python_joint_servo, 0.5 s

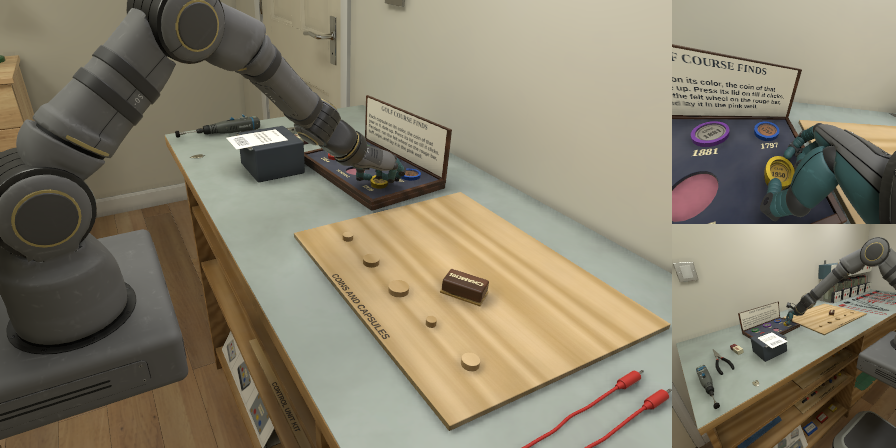R joints -13 41 10 94 86 -19 -33, 620 194 29, 28 43 -86, 84 -54 1, 19, tips 14 17 91, 14 60 92, 5 38 55. Torso joints 528. Base. Camera 147 -594 456, 37 78 -50, 90 -43 0
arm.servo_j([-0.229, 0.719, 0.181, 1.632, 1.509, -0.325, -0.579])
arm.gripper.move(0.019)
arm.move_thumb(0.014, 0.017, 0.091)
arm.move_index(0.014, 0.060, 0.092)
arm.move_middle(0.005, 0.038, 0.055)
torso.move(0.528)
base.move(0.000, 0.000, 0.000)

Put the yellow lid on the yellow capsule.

arm.servo_j([-0.215, 0.748, 0.235, 1.561, 1.772, -0.428, -0.913])
arm.gripper.move(0.022)
arm.move_thumb(0.014, 0.014, 0.091)
arm.move_index(0.014, 0.061, 0.092)
